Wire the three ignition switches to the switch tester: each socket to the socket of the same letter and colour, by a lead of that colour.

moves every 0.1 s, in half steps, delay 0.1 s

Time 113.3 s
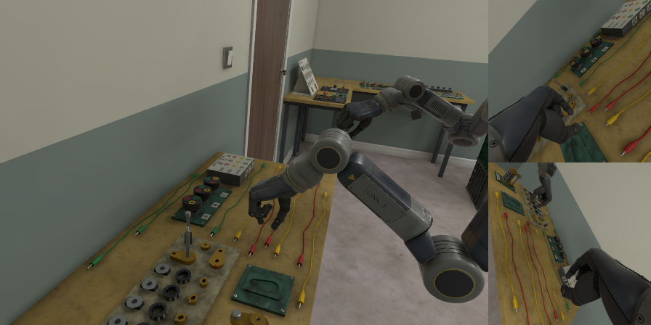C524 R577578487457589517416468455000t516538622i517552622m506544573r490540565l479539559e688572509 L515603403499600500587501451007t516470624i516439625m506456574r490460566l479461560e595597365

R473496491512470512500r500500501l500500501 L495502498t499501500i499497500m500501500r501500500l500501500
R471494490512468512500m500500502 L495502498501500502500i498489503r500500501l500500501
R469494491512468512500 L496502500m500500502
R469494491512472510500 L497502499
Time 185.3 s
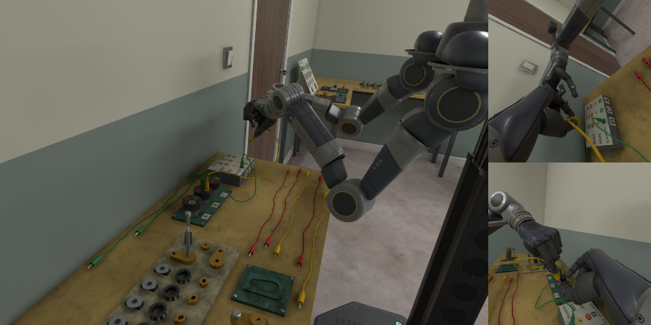C524 R512583520491571430427448456008t515530625i515563626m506543574r490541566l479539559e604580546 L510583504462589527497528404000t515462625i516444625m506455564r490458557l478459552e565593420

R494508527529500520500e503486516 L473500527492490480500
R496508526527500521500 L473502527492490480500
R495508525527500521500 L474504525492490480500
R495508525529500520500 L472506525492490480500
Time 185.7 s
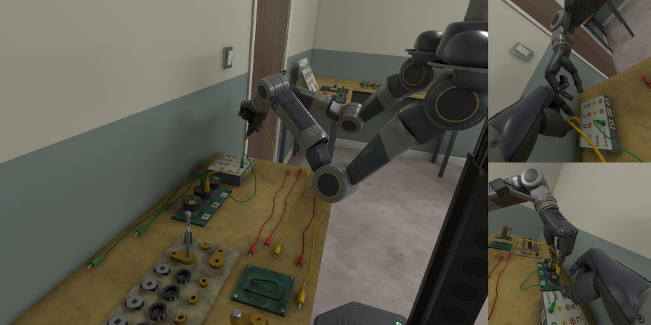C524 R510586526481581444434447446008t515530625i515563626m506544574r490541566l479539559e605579549 L505584509474595519507521403000t515462625i516444625m506455564r490458557l478459552e559587426

R495508525529500520500 L472510525492490480500
R496508526529500520500 L473514523492490480500
R496510526529500520500 L475518522492490480500
R493510525529500520500 L475522522492490480500
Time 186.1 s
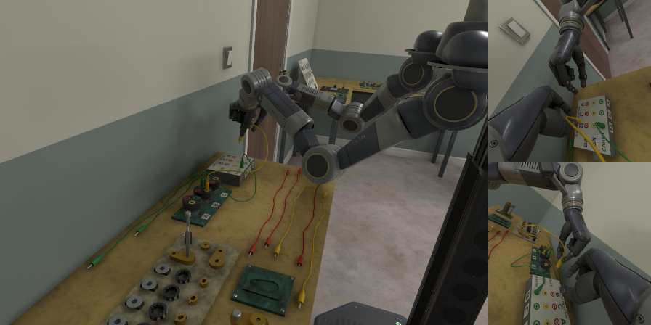C524 R508589534466588466443452433008t515530625i515563626m506544574r490541566l479539559e608579550 L499588515491599509519511402000t515462625i516444625m506455564r490458557l478459552e551576434

R495510525527500521500 L477530520492490481500
R494512527527500521500 L480538517492490481500
R494512529529500520500 L487542512493492483500
R493512531529500520500e512502505 L494542506
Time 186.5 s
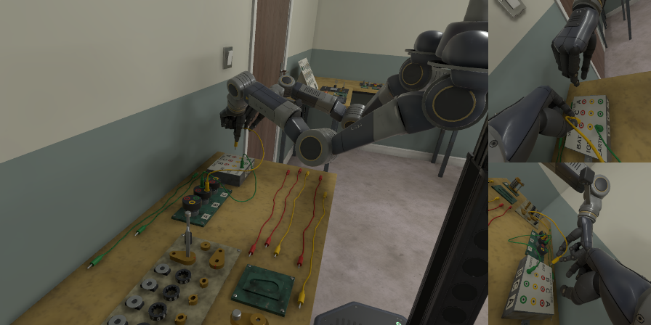C524 R506591541453587482450458425008t515530625i515563626m506544574r490541566l479539559e609580550 L495595519504600503526502403000t515462625i516444625m506455564r490458557l478459552e548569438

R493514531527500519500 L500540500499498498500
R493512531524500518500 L501532498
R495510525519500515500 L501522496
hold
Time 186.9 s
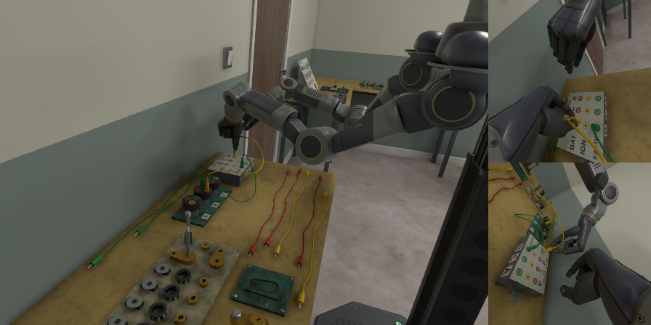C524 R503594549440580500455467417008t515530625i515563626m506544574r490541566l479539559e612581550 L494604520507600502527500404000t515462625i516444625m506455564r490458557l478459552e549569439

R500500500502500501500
hold
hold
hold
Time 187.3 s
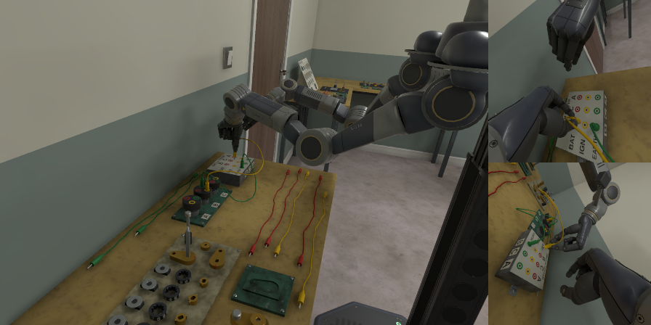C524 R503595550440580501456468416008t515530625i515563626m506544574r490541566l479539559e612581549 L494604520507600502527500404000t515462625i516444625m506455564r490458557l478459552e549569439

hold
R503498495
hold
R501498496
hold
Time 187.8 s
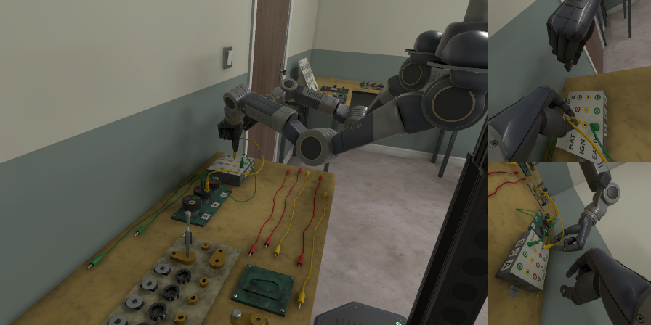C524 R503595550440580501456468416008t515530625i515563626m506544574r490541566l479539559e612582549 L494604520507600502527500404000t515462625i516444625m506455564r490458557l478459552e549569439

hold
L503506497
L503514495499500498500
L503518495499500496500
L503516497
